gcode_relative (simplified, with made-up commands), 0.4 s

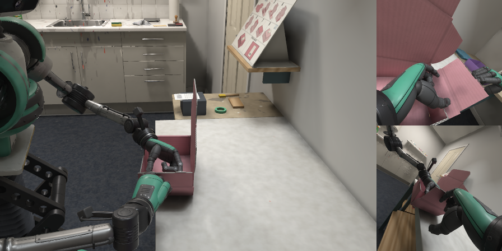R 388 -269 887, 31 56 -77, 37 68 64, 47, tips 15 5 125, 15 90 125, 6 43 74, -10 40 66, -21 39 60. L 440 -169 875, -26 -86 -43, -96 29 1, 45, tips 18 -6 125, 16 -88 126, 6 -43 72, -10 -41 64, -21 -39 58. Base. Camera 279 -937 1415, 26 86 -43, 96 -28 1

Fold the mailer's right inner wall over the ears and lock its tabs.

T1 G91 G1 X-28.8 Y-26.2 Z-38.3 A2.2 B-1.3 C-6.2 S47.2
T1 M100 (index) 0.0 -0.7 1.1
T2 G91 G1 X2.3 Y16.6 Z17.9 A5.9 B-1.9 C0.1 S55.0
T2 M100 (thumb) 0.0 5.7 -0.9
T2 M100 (index) -0.7 -5.7 -0.9
T2 M100 (middle) 0.0 0.0 1.7
T2 M100 (ring) 0.0 0.0 1.1
T2 M100 (little) -0.6 -0.2 1.0
